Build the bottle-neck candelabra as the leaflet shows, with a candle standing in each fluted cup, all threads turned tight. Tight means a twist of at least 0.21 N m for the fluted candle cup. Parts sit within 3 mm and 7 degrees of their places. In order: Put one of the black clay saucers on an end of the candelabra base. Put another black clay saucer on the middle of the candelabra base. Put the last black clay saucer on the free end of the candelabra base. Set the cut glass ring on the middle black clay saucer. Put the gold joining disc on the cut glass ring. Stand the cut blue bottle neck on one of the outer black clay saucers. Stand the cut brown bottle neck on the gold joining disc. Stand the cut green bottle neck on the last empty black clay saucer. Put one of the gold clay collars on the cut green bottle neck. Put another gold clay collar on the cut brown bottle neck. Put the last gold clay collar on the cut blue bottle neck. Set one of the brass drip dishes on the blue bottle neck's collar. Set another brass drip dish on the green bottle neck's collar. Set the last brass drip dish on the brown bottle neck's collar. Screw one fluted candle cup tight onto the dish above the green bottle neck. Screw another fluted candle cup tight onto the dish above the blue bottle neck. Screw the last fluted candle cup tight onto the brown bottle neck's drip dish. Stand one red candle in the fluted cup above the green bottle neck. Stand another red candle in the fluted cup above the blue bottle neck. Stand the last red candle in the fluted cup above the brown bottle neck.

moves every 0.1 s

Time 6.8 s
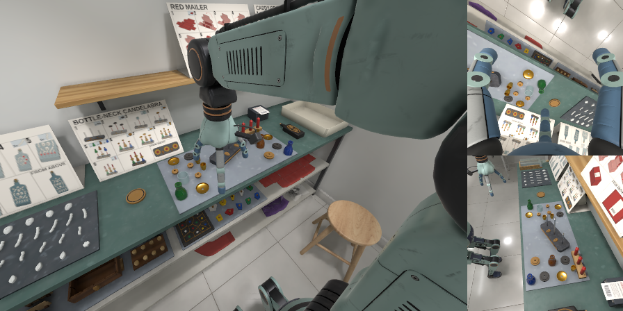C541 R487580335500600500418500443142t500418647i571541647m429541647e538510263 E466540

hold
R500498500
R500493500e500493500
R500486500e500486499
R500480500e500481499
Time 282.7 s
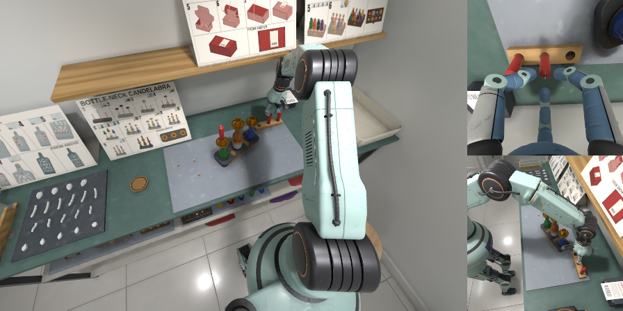C557 R545658423496599509402494519031t500477646i520512647m480512647e546555339 E480557

hold
R500505500
R500512500501501499500
R500522500
R499527500t500504501i495497500m505497500
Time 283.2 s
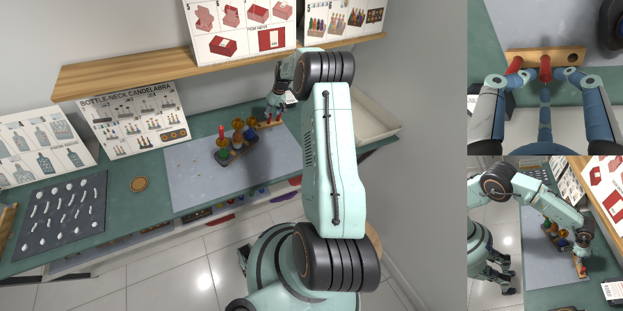C557 R545663423497599510402495520031t500477646i520512647m480512647e545557340 E480557

R499524500
R500515500t500505500i495497499m505497499
R500507500t500506500i495497500m505497500
R500502500t500506500i495497500m505497500
Rt500501500i499500500m501500500
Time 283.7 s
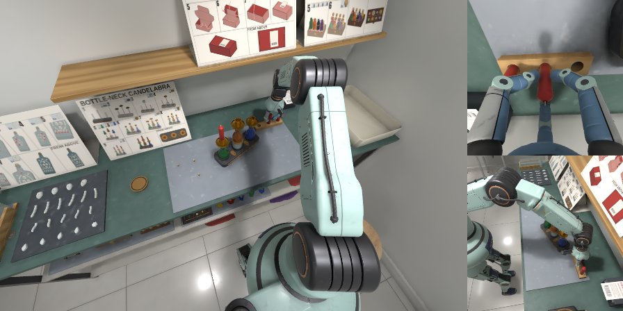C557 R545670423497599510402495520018t500483647i515509647m485508648e545561342 E480557

Rt500505497i493496496m507496496
Rt500510495i487492492m513493492
Rt500513493i483490489m517490489
Ri484491490m516491490
hold
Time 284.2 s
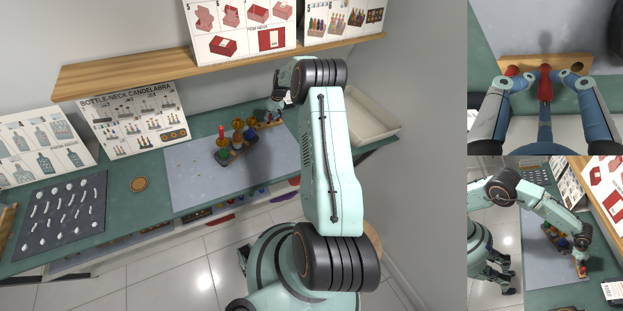C557 R545670423497599510402495520015t500484646i513508646m486508646e545561342 E480557

Rm515492491
hold
R500499500
R500494500
R500488500
R499477499
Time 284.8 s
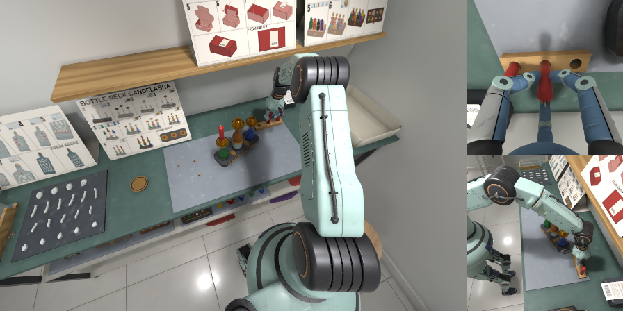C557 R545666423497599510402495520015t500484646i513508646m486508646e545560341 E480557

R498466498500499500500
R494458495500496500500
R490454491500493500500
R487454487500491500500
R486455485500489500500
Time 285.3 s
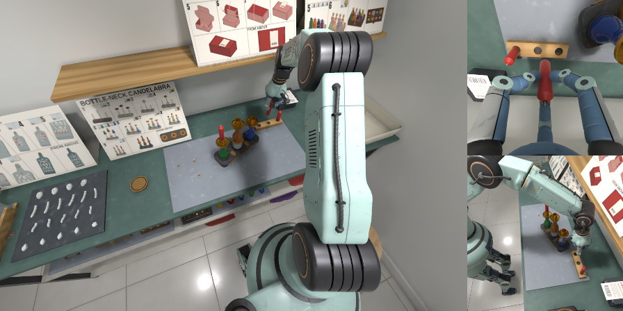C557 R540643418496599511401495509015t500484646i513508646m486508646e543545333 E480557

R483459482499489500500
R479462478499489500500
R475467474499489500500
R472473472499489500500
R469481471499489500500
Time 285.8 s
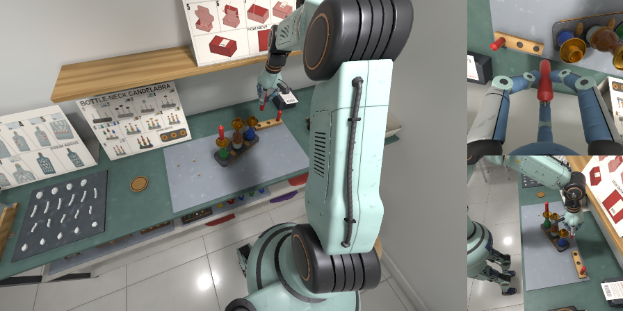C557 R527625405494599509401495488015t500484646i513508646m486508646e539530320 E480557

R470488471500490500500
R475495476500493500500
R483502484499495500500
R491506492
R497508497
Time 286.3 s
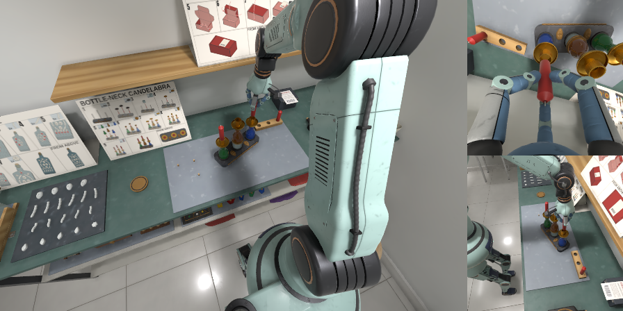C557 R517624395493599508403495478015t500484646i513508646m486508646e535524312 E480557

R499505500
hold
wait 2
R500501500
R500504499
R500505499
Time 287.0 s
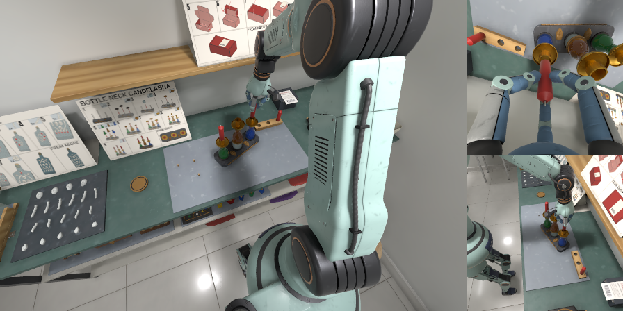C557 R517626395493599508403495478015t500484646i513508646m486508646e535524312 E480557

R500505499
R500505500i485490490m516493491
R500505500
R500505500
R500505500
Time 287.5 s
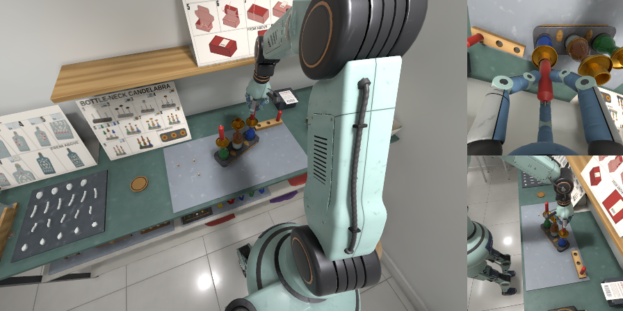C557 R517629395493599508403495478015t500484646i514508646m487508646e534525313 E480557

R500505500
R500505500
R500505500
R500505500
R500505500i483491490m514492492
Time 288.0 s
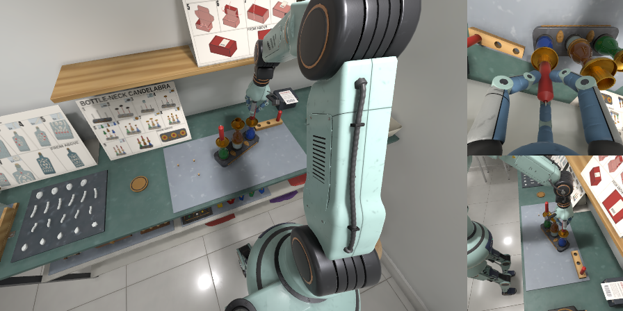C557 R517631395493599508403495478015t500484646i514508646m487508646e534526314 E480557

R500504500
R500504500
R500504500
R500500500
hold
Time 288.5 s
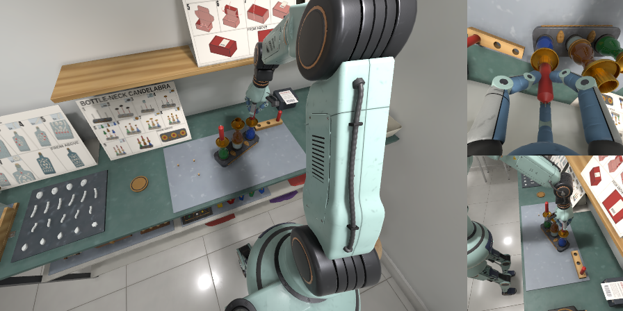C557 R517633395493599508403495478015t500485646i514508646m487508646e534526315 E480557

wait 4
Rt500511495i485491491
Rt500505498i493496497m507496497
Rt500499500i500500501m499500500
Rt500498500i502501500m498501500
Rt500496500i503502500m497502500
hold
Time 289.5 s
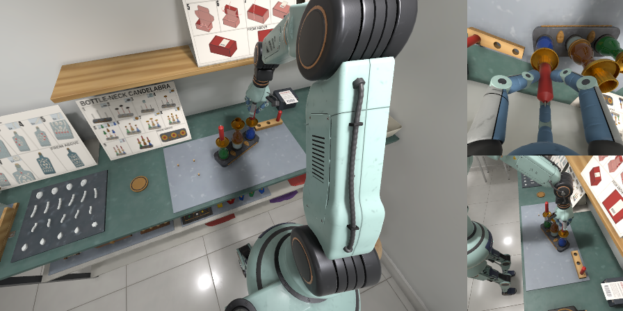C557 R517633395493599508403495478020t500482646i516509646m484509646e534526315 E480557

hold
Rt500499500i502501500m498501500
Rt500499500
R500496500t500497500i503502500m497502500
R500490500t500497500
